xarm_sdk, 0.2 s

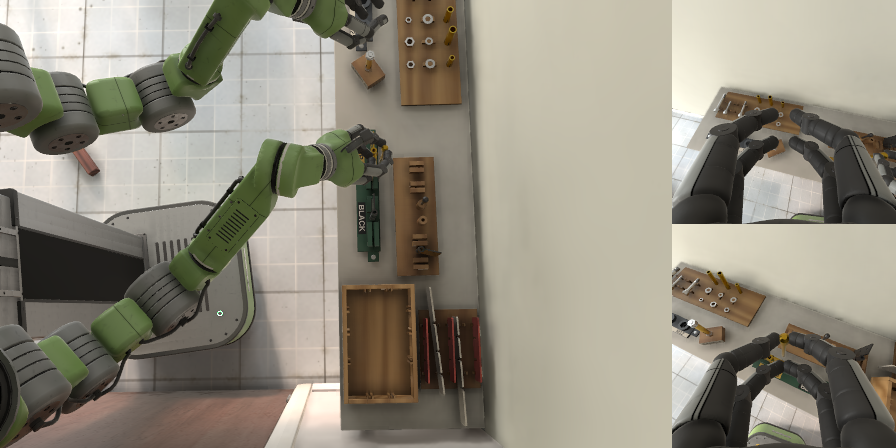R 604 105 204, 65 19 -74, 31 -95 2, 6, tips 18 -10 147, 18 12 147, -18 5 146, -18 -6 146. L 619 308 321, 73 6 -69, 8 -100 -1, 11, tips 18 13 146, 18 -14 147, -18 -14 146, -18 14 146. Camera 495 -158 1261, 2 14 -99, 99 -14 0
right.set_servo_cartesian([604.2, 104.7, 203.7, 178.1, -42.7, 19.2])
right.set_gripper_position(43)
right.move_thumb(18.2, -10.4, 146.7)
right.move_index(18.4, 11.9, 147.0)
right.move_middle(-18.4, 4.9, 145.9)
right.move_ring(-18.4, -6.0, 145.8)
left.set_servo_cartesian([619.3, 307.9, 321.0, -179.4, -46.7, 4.3])
left.set_gripper_position(77)
left.move_thumb(18.4, 13.4, 146.3)
left.move_index(18.4, -14.1, 146.7)
left.move_middle(-18.4, -13.7, 146.1)
left.move_ring(-18.4, 13.9, 146.3)

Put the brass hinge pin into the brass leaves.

right.set_servo_cartesian([592.3, 128.8, 204.1, 177.6, -42.7, 19.8])
right.set_gripper_position(4)
right.move_thumb(18.2, 2.4, 141.7)
right.move_index(18.4, -7.0, 138.1)
right.move_middle(-18.4, -10.1, 138.5)
right.move_ring(-18.4, 8.7, 138.3)
left.set_servo_cartesian([619.2, 308.0, 321.1, -179.4, -46.7, 4.3])
left.move_thumb(18.4, 13.5, 146.3)
left.move_index(18.4, -14.0, 146.8)
left.move_middle(-18.4, -13.8, 146.1)
left.move_ring(-18.4, 14.3, 146.3)
